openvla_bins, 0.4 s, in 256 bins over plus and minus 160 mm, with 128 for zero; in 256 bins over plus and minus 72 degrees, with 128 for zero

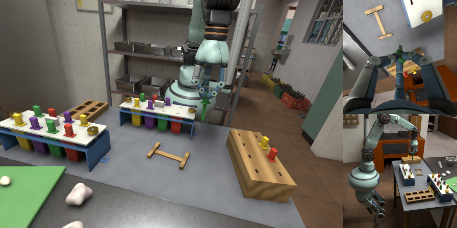R 105 -63 505, -7 89 45, 92 -12 37, 8, tips 0 -10 145, 12 7 146, -10 5 146. Base. Camera 383, 8 -89 -45

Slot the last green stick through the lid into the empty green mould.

83 102 158 126 153 141 0 128 128 128 128 128 128 128 128 128 128 128 128
